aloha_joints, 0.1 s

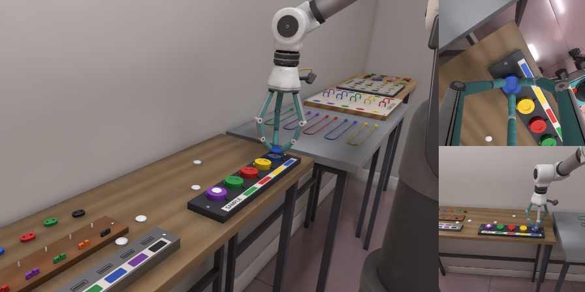R joints 68 80 -104 92 -96 55 74, 381 -477 51, 0 0 -100, -51 86 0, 27, tips 0 -19 198, 18 11 198, -17 9 198. Torso joints 509. Base. Camera 21 337 374, 51 -78 -35, -82 -56 6
[1.187, 1.393, -1.814, 1.598, -1.676, 0.952, 1.287, 0.15, 0.000, -0.019, 0.198, 0.018, 0.011, 0.198, -0.017, 0.009, 0.198, 0.509, 0.000, 0.000, 0.000]

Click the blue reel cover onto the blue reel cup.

[1.184, 1.388, -1.815, 1.592, -1.676, 0.947, 1.288, 0.07, 0.000, -0.008, 0.195, 0.002, 0.001, 0.193, -0.002, 0.001, 0.193, 0.509, 0.000, 0.000, 0.000]
